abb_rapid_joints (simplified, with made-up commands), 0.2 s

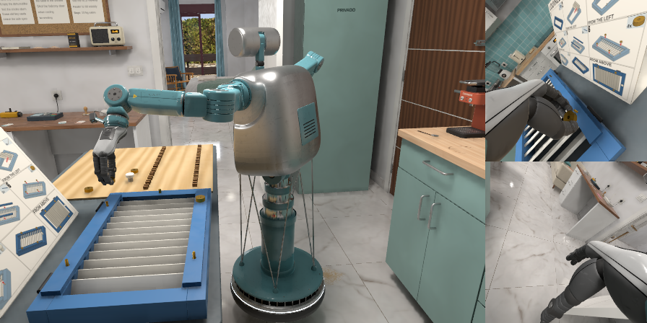R joints 27 111 -79 143 -10 -32 102, 261 -394 795, -8 0 -100, 100 0 -8, 96, tips 15 -12 123, 21 106 124, 4 106 125. L joints 94 124 -79 93 58 -94 87, 129 767 997, 1 -1 -100, 50 -87 1, 18, tips 15 -31 124, 21 -64 125, 4 -64 125. Torso joints 247. Base. Camera -653 1304 1340, 51 -79 -33, -84 -54 -2
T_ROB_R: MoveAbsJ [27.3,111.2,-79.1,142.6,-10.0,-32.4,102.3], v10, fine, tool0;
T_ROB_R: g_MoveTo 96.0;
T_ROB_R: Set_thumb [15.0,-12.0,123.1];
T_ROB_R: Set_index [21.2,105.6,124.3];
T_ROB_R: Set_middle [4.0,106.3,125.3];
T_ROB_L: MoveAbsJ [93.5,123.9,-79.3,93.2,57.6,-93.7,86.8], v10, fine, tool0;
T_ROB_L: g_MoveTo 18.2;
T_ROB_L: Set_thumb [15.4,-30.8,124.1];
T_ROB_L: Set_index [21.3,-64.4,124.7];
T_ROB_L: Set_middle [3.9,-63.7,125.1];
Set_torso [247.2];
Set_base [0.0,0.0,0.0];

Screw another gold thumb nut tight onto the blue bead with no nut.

T_ROB_L: MoveAbsJ [92.9,121.1,-81.6,83.1,56.6,-90.7,86.6], v300, fine, tool0;
T_ROB_L: g_MoveTo 3.5;
T_ROB_L: Set_thumb [16.4,-45.7,120.0];
T_ROB_L: Set_index [20.5,-56.2,122.1];
T_ROB_L: Set_middle [4.4,-58.5,123.3];
Set_base [-0.3,0.0,0.0];
